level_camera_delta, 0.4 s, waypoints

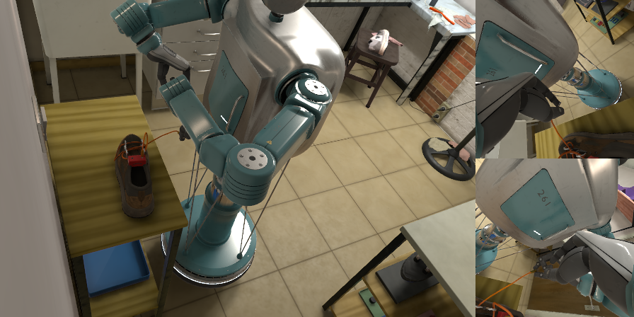R -16 676 810, 14 94 -31, 99 -12 8, 6, tips 15 32 124, 15 62 126, 7 43 74. L 30 778 762, -25 97 6, -73 -15 -67, 0, tips 16 -39 124, 16 -58 125, 7 -44 67. Base. Camera 1010, 17 73 66, 97 -23 0

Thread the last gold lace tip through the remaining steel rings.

R534484490483474515501t500501500i500500500m500501499 L518430501500518502500t500494498i501506499m500500499 B500500500
